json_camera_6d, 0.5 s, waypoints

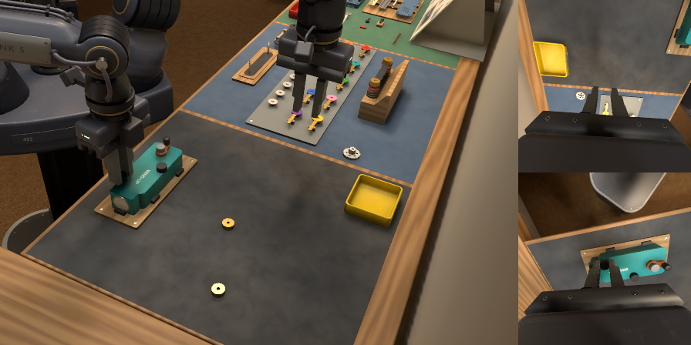R -224 -1 876, -6 76 65, 51 -53 67, 16. L 82 -112 915, -7 76 65, -91 -32 28, 23. Base. Camera 643, 7 -76 -65
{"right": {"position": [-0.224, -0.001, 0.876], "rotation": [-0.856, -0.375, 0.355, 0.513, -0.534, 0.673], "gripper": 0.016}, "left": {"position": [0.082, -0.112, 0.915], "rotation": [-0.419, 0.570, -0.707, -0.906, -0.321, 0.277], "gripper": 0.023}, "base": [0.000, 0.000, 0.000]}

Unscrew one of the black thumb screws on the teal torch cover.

{"right": {"position": [-0.224, -0.001, 0.876], "rotation": [-0.856, -0.376, 0.354, 0.513, -0.534, 0.673], "gripper": 0.031}, "left": {"position": [0.082, -0.112, 0.915], "rotation": [-0.419, 0.570, -0.707, -0.906, -0.321, 0.277], "gripper": 0.023}, "base": [0.000, 0.000, 0.000]}
